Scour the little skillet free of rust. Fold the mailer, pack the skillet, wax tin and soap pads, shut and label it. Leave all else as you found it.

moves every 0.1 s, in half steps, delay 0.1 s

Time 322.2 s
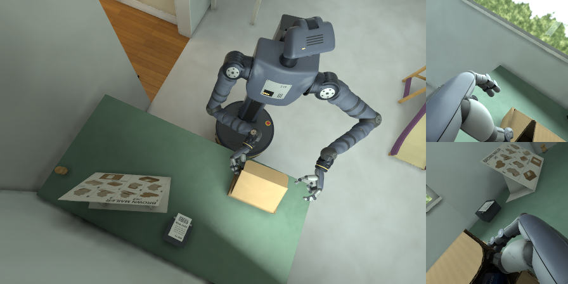C573 R543771293508523403400500492001t518538624i525554627m507554627r490543556l478542551e510789393 L618755270417544466465508593066t515494624i524412625m507413625r490459566l479461560e712740358

L494472494505528477500
L494472494505526477500
L493472496505526477500
Rt498520492i497489496 L493474496506528475500
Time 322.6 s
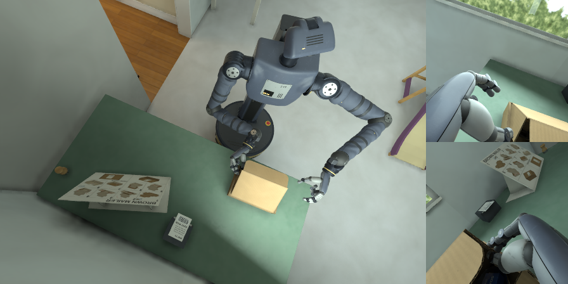C573 R543771293508523403400500492001t518538624i525554627m507554627r490543556l478542551e510789393 L617749269421560483486509599066t515494624i524412625m507413625r490459566l479461560e713728353

L490474496506530475500
L490474496505530477500
L488474497505528477500
L482476498504528474500
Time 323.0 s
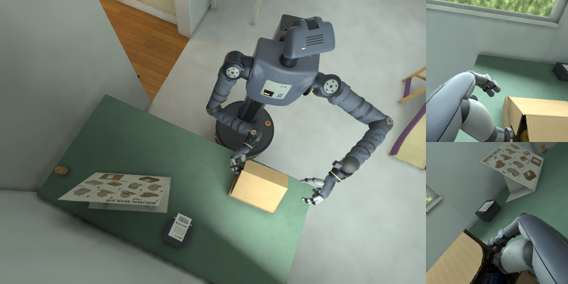C573 R543771293507523403400500492001t518537624i526553626m507553627r490543556l478542551e510789393 L615743269432573502509505599066t515494624i524412625m507413625r490459566l479461560e711725346

L476480501504526474500
L464488506501524475500
L451494510498524473500
Ri496491497m498491496 L440498512495522471500e445484440
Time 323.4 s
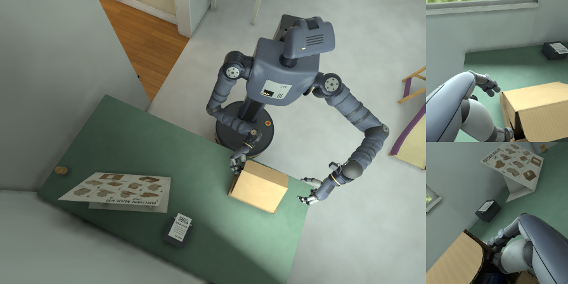C573 R543771293507523403400500492001t518537624i526553626m507553627r490543556l478542551e510789393 L610740270449584516529500596066t515494624i524412625m507413625r490459566l479461560e703725336

L434502515495520471500e440482441
L431504516495520471500
L428506517493522470500
L428506517493522470500
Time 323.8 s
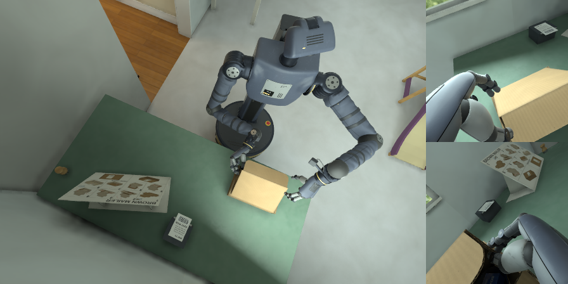C573 R543771293508523403400500492001t517538624i525554627m506553627r490543556l478542551e510789393 L596740273472594519543495590066t515494624i524412625m507413625r490459566l479461560e690722323

L430504518495520471500
L430506518495520471500
L431508516494520472500
L436512516494520472500
